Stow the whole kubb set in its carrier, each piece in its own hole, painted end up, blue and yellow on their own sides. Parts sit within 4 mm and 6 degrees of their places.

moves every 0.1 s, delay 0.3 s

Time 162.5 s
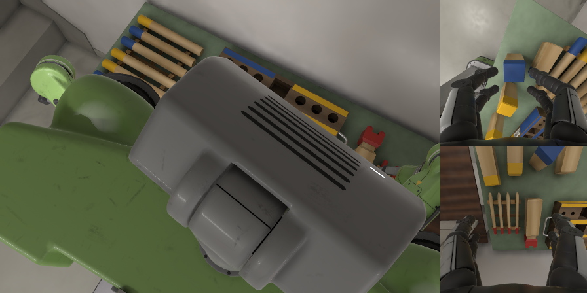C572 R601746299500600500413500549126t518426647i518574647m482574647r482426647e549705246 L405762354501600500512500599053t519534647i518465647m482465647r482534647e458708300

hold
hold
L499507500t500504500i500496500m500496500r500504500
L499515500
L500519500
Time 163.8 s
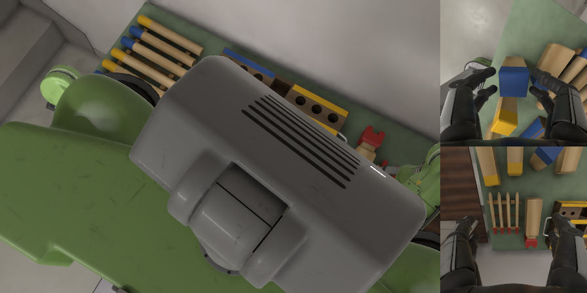C572 R601746299500600500413500549126t518426647i518574647m482574647r482426647e549705246 L405773355500600500511500599060t519538647i518462647m482462647r482538647e458711299

Lt500494500i500506500m500506500r500494500
Lt500488500i500511500m500511500r500489500
Lt500488500i500512500m500512500r500488500
Lt500493498i500509498m500510498r500491498
Lt500487495i500520494m500519494r500481494
Lt500478492i500532488m500531488r500469488
L500494499t500476491i500533487m500533487r500467487
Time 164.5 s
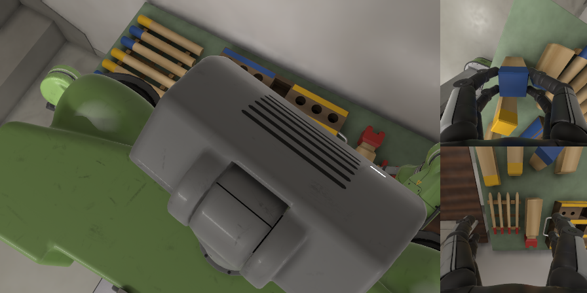C572 R601746299500600500413500549126t518426647i518574647m482574647r482426647e549705246 L405773355500600500511500599045t519530647i518469647m482469647r482530647e458711299

L500484499i500533487
L501474503
L504466509499501499500
L514465518498502497500
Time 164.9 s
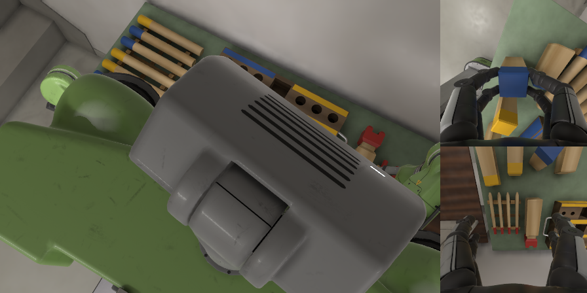C572 R601746299500600500413500549126t518426647i518574647m482574647r482426647e549705246 L405772355500600500511500599042t519528646i518471646m482471646r482529646e458711299

L529468528498503495500
L543474533499504495500
L552479533500505496500
L558482529500506496500
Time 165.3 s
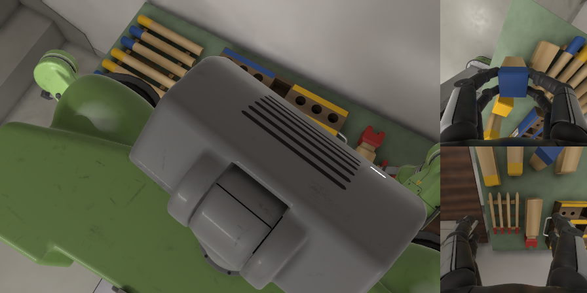C572 R601746299500600500413500549126t518426647i518574647m482574647r482426647e549705246 L409759360502600498513501599042t519528646i518471646m482471646r482528646e456706303

L561483525500506496500
L562483522501506496500
L563482519502507497500
L563481515502507497500
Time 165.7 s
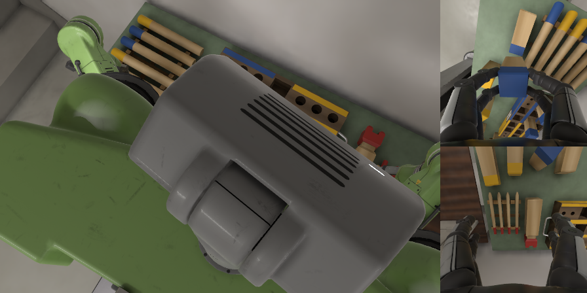C572 R601746299500600500413500549126t518426647i518574647m482574647r482426647e549705246 L431750374507600497521501598042t519528646i518471646m482471646r482528646e457703307

Re500501500 L564481511502507497500e509490503
L565481508503507497500e510490503
L565481505503508498500e511494506
L566485504503508499500e512499509
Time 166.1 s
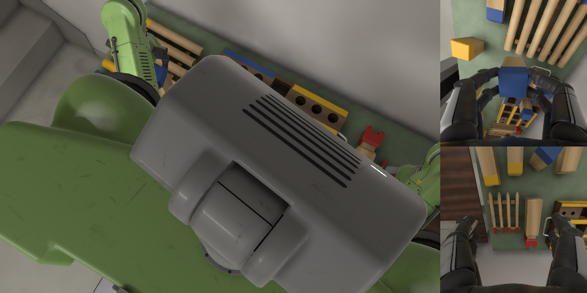C572 R601746299500600500413500549126t518426647i518574647m482574647r482426647e549705246 L453744381510600498529499596042t519528646i518471646m482471646r482528646e460702309

L567490503503509499500e515500512
L562504503501509502500e517502513
L554521505500509505500
L540533506500507507500
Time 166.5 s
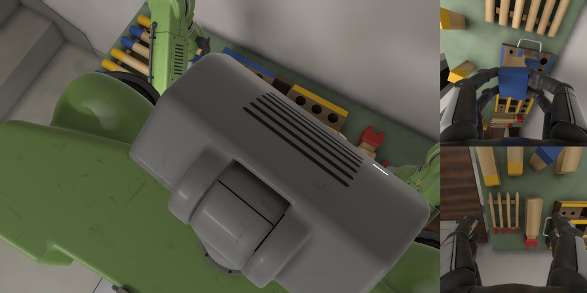C572 R601746299500600500413500549126t518426647i518574647m482574647r482426647e549705246 L481737384511599500539495592042t519528646i518471646m482471646r482528646e465699312

L524538505500505506500
L510535502500503504500
L502527500
L499517499
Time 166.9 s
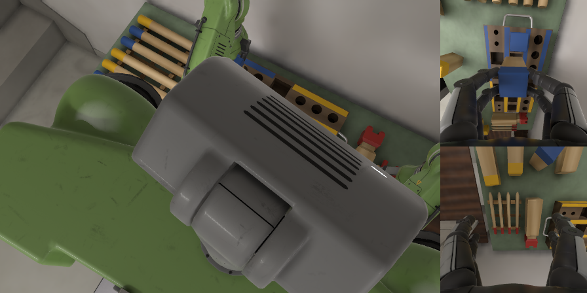C572 R601746299500600500413500549126t518426647i518574647m482574647r482426647e549705246 L504746387502600499551500586042t519528646i518471646m482471646r482528646e474703319

L499507499
hold
hold
L500501500
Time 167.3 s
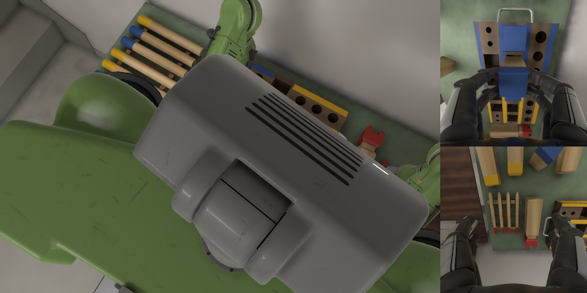C572 R601746299500600500413500549126t518426647i518574647m482574647r482426647e549705246 L505757388499600499552501585042t519528646i518471646m482471646r482528646e474706319

L500503500
L499504499
L499504499
L499504499
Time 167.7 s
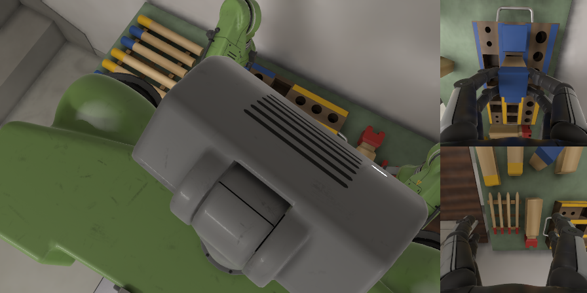C572 R601746299500600500413500549126t518426647i518574647m482574647r482426647e549705246 L506757388500600499552501585042t519528646i518471646m482471646r482528646e474706319

L500504499
L500505499
L500506499
L499508499
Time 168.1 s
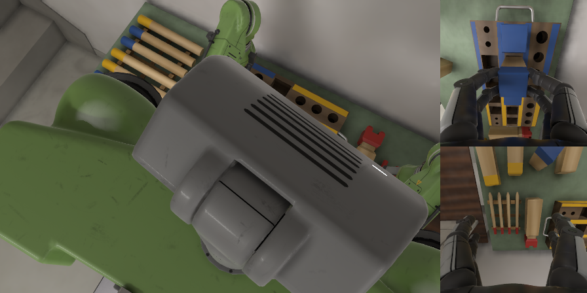C572 R601746299500600500413500549126t518426647i518574647m482574647r482426647e549705246 L505760388500600499552501585042t519528646i518471646m482471646r482528646e474707319

L499509500
L500511499
L500512499
L499512499
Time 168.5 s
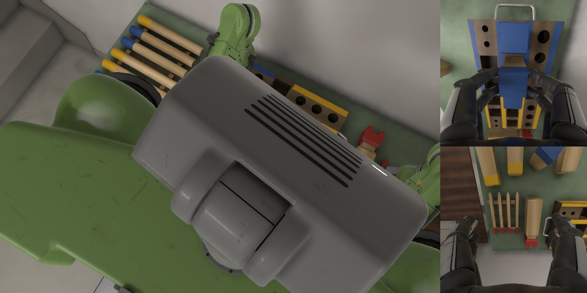C572 R601746299500600500413500549126t518426647i518574647m482574647r482426647e549705246 L505763388500600499552501585042t519528646i518471646m482471646r482528646e474708318

L499511499
L499508499
L500505499
hold
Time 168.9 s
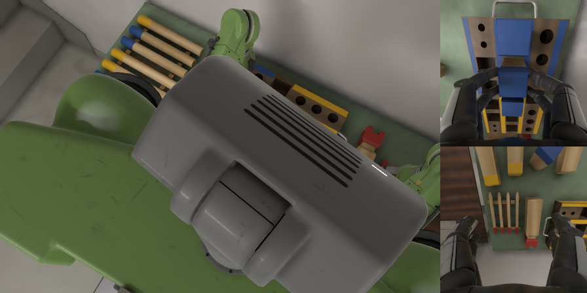C572 R601746299500600500413500549126t518426647i518574647m482574647r482426647e549705246 L505768388500600499552501585042t519528646i518471646m482471646r482528646e474710318

hold
hold
Rt500505500i500495500m500495500r500505500 Lt500489497i500518495m500518495r500483495
Rt500511500i500489500m500489500r500511500 Lt500499500i500501500m500501500r500499500
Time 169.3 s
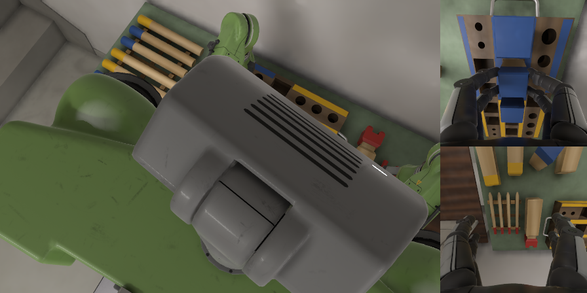C572 R601746299500600500413500549126t518426647i518574647m482574647r482426647e549705246 L506771388500600499552501585042t519528646i518471646m482471646r482528646e474710318

Rt500511500i500489500m500489500r500511500 Lt500501500i500499500m500499500r500501500
Rt500509499i500489499m500489499r500511499 Lt500501500i500499500m500499500r500501500
Rt500506500i500489500m500489500r500511500 Lt500501500i500499500m500499500r500501500
Rt500505500i500489500m500489500r500511500 Lt500502500i500498500m500498500r500502500
Rt500506500i500488500m500488500r500512500 Lt500503500i500497500m500497500r500503500
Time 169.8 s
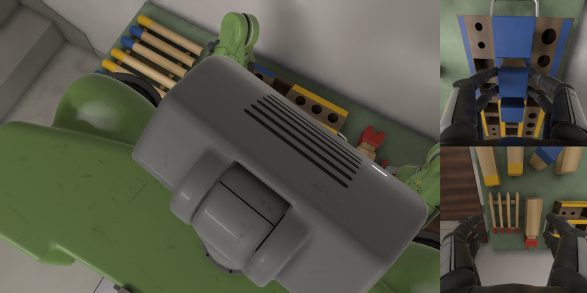C572 R601746299500600500413500549109t518438647i518562647m482562647r482438647e549705246 L506770388500600499552501585046t519530646i518468647m482469647r482531646e474710318

Rt500507500i500489500m500489500r500511500 Lt500502500i500498500m500498500r500502500
Rt500508500i500489500m500489500r500511500 L499500499r500502500
Rt500508500i500495500m500495500r500505500 Lt500501500
Rt500509500i500495500m500495500r500505500
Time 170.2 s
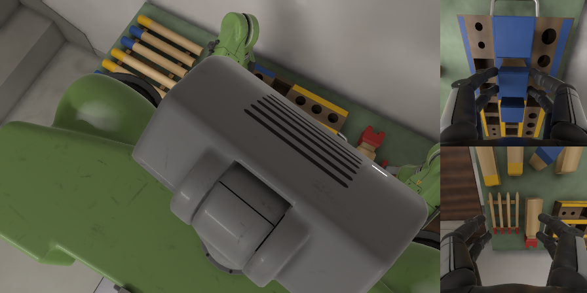C572 R601746299500600500413500549086t518446647i518548647m482548647r482452647e549705246 L506770388500600499552501585051t519533646i518466646m482466647r482533646e474710318

Rt500509500
Rt500499500i500494499m500494499r500506499
Rt500508499i500483497m500483497r500517497
Rt500501500i500499500m500499500r500501500
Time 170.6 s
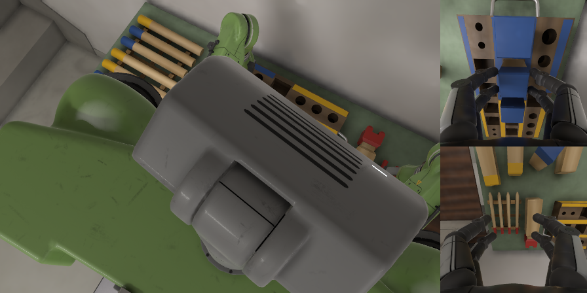C572 R601746299500600500413500549068t518456647i518540647m482540647r482460647e549705246 L505771388500600499552501585052t519534646i518466646m482466647r482534646e474710318

Rt500503500i500505501m500505501r500495501
R503502503500500501500 L500494499
R510508509499501502500 L500484499
R518515516497502503500 L498474500
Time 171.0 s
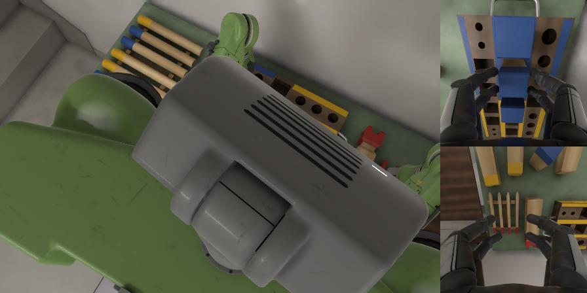C572 R601746299500600500413500549055t518461647i518532646m482532646r482468646e549705246 L505771388500600499552501585052t519534646i518466646m482466647r482534646e474710318

R526521521496502505500 L496466501500500499500
R527526515492501507500 L486463503499497497500
R525532498487499508500 L470464506499494494500
R514532475484496508500 L453471508498491491500
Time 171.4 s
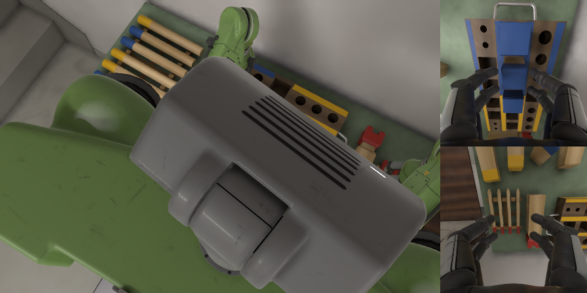C572 R607752305495600496414498551061t518461647i518538647m482538647r482462647e558706255 L505761388501600500552500585052t519534646i518466646m482466646r482534646e473708318

R498525453484495507500 L442480509498489488500
R486518441485494505500 L438486508499488487500
R483514439486493505500 L437489506500488487500
R485517447487494505500 L441492504500488489500
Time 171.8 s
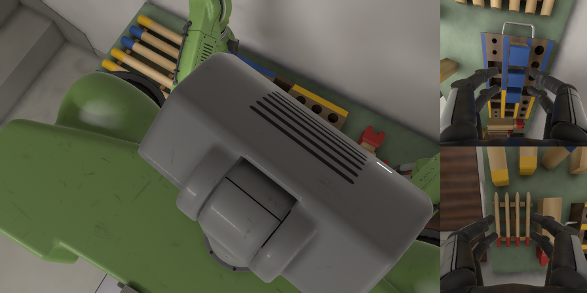C572 R614763300484596477413497549061t518461647i518538647m482538647r482462647e567705262 L492750391511599499544496590052t519534646i518466646m482466646r482534646e469705318

R488523460490496504500 L449494504501490490500
R492527474493497502500e494507494 L459494504502492492500
R496526486 L468495502501493494500
R498518493 L478497500501495496500
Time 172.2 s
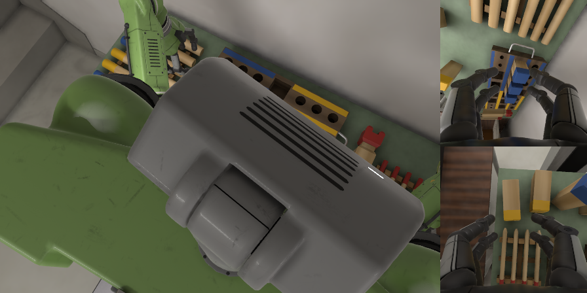C572 R607772274480588457409499541061t518461647i518538647m482538647r482462647e560705255 L464745394531595504525488596052t519534646i518466646m482466646r482534646e458704318

R499508497 L489499499
hold
hold
R500500499
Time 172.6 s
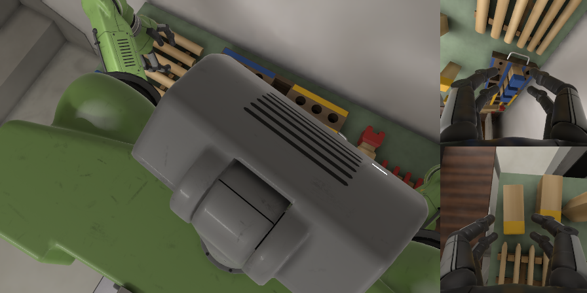C572 R606779271480586454408500540061t518461647i518538647m482538647r482462647e559708254 L455744395537593507517486598052t519534646i518466646m482466646r482534646e455703319

L500499499
R500501499
R499506498
R498513496
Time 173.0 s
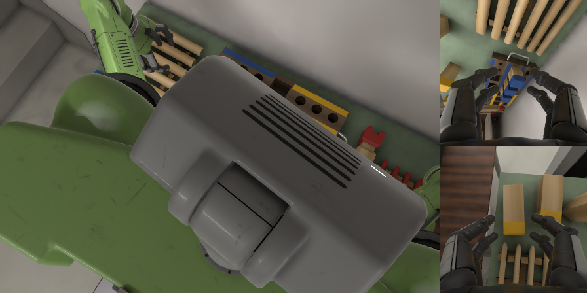C572 R606779271480587454408500540061t518461647i518538647m482538647r482462647e559708254 L455744395536593508517485597052t519534646i518466646m482466646r482534646e455703319

R498519494
R498522494
R498522495
R498519495
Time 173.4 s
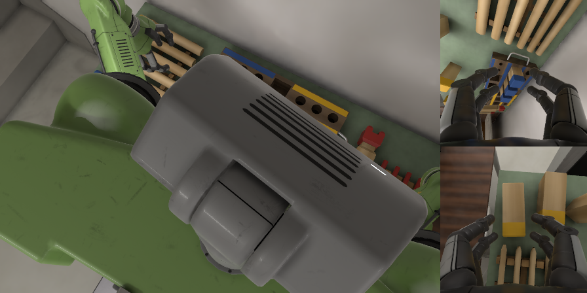C572 R606783270480586454408500540061t518461647i518538647m482538647r482462647e559709253 L455744395536593507517486598052t519534646i518466646m482466646r482534646e455703319

R498514496
R498510497
R499505498
hold
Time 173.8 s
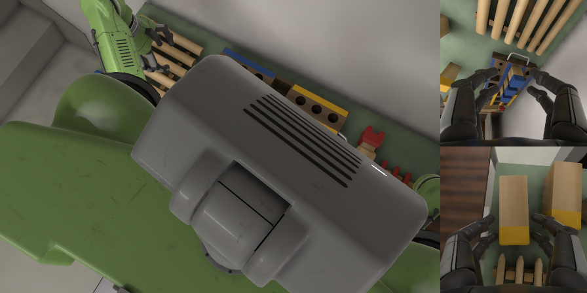C572 R605793268480586454408500540061t518461647i518538647m482538647r482462647e559713253 L455744395536593507517486597052t519534646i518466646m482466646r482534646e455703319

hold
R500500499500501500500
hold
R500500499500500500500
hold
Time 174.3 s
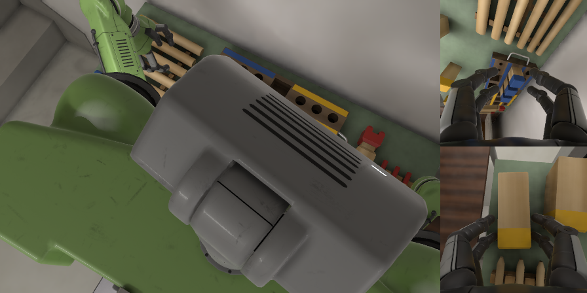C572 R605794268480587454408500540061t518461647i518538647m482538647r482462647e559714253 L455744395536593507517486597052t519534646i518466646m482466646r482534646e455703319

hold
R499499499
hold
hold
hold
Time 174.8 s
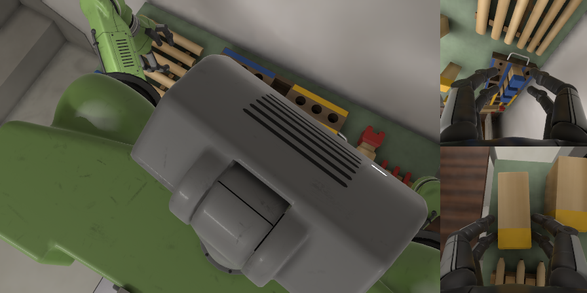C572 R605794268480586454409500541061t518461647i518538647m482538647r482462647e559714253 L455744395536593507517486597052t519534646i518466646m482466646r482534646e455703319

Rt500506500i500494500m500494500r500506500
Rt500511500i500489500m500489500r500511500
Rt500512500i500488500m500488500r500512500
Rt500504499i500494499m500494499r500506499
Rt500510497i500484496m500484496r500515496
Rt500519494i500472490m500472490r500528490
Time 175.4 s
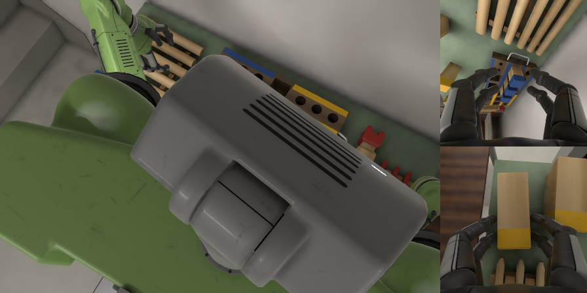C572 R605794268480587454409500541047t518469647i518531647m482531647r482469647e559714253 L455744395536593507517486597052t519534646i518466646m482466647r482534646e455703319

Rt500523491i500466486m500466486r500534486
Rt500523492i500467487m500467487
R500495499r500533487
R500486499
R500477501
R500468505501501499500
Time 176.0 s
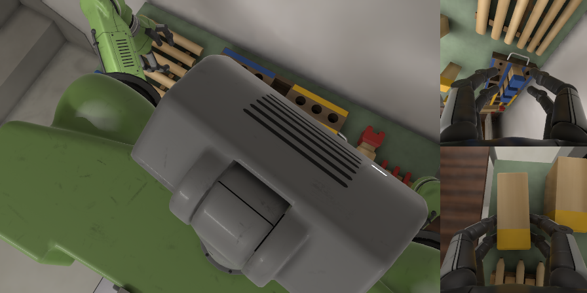C572 R605794267480586454409500541042t518471646i518529646m482529646r482471646e559714253 L455744395536593507517486597052t519534646i518466646m482466646r482534646e455703319

R499466515503501496500
R499468531506502493500
R497472544508503490500
R494475552511503488500
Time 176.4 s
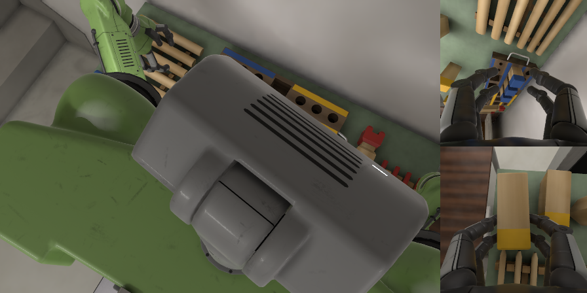C572 R605782271482588457409502541042t518471646i518529646m482529646r482471646e557710251 L455744395536593507517486597052t519534646i518466646m482466646r482534646e455703319

R490478554513503487500
R486480554515503486500
R482481552517502485500
R478481550519502485500
